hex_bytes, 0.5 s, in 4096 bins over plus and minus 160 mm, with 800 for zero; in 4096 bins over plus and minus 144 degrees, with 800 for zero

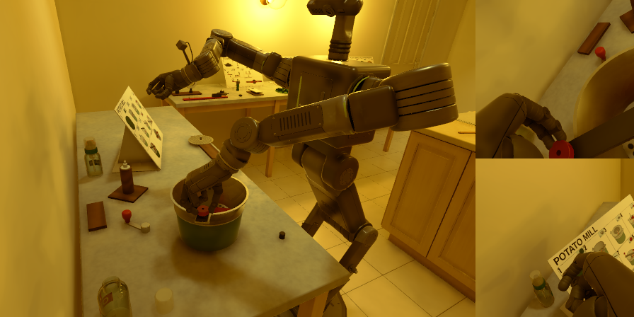R -286 251 994, -57 64 -51, -66 0 75, 27, tips 16 17 106, 16 76 107, 6 44 74, -10 40 66, -22 39 60. L -65 412 583, 0 100 0, 100 0 5, 21, tips 14 -26 124, 24 -63 126, 6 -62 125, -10 -43 55, -22 -42 50. Base. Camera 584, 2 43 90, 100 -5 0

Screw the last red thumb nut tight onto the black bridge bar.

800800800800800800B668008008008008008008008008008008008008008008007F97FD7FC7FF8015CFAAE7FA8A681680A76281180176F81580181681D7FC80080E800800800
